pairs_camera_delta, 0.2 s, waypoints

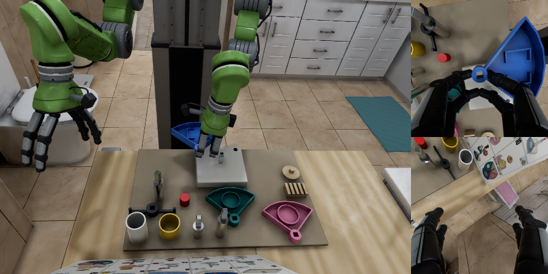R -299 25 593, -9 92 39, -39 33 -86, 126, tips 18 -74 147, 18 74 147, -18 74 147, -18 -74 147. L 2 34 777, -21 71 67, 10 -67 74, 21, tips 18 18 146, 18 -19 146, -18 -5 141, -18 5 141. Base. Camera 1497, 7 -73 -68

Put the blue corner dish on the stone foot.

R: position x=-1 y=+0 z=+0 thumb thumb_x=+0 thumb_y=+0 thumb_z=+0 index index_x=+0 index_y=+0 index_z=+0 middle middle_x=+0 middle_y=+0 middle_z=+0 ring ring_x=+0 ring_y=+0 ring_z=+0 | L: position x=+44 y=-6 z=+14 rotation rx=+0.6 ry=+1.2 rz=+1.0 grip=-14 thumb thumb_x=+0 thumb_y=-24 thumb_z=-11 index index_x=+0 index_y=+34 index_z=-17 middle middle_x=+0 middle_y=+19 middle_z=-10 ring ring_x=+0 ring_y=-19 ring_z=-10 | base forward=+1 left=+0 turn_left=+0.0
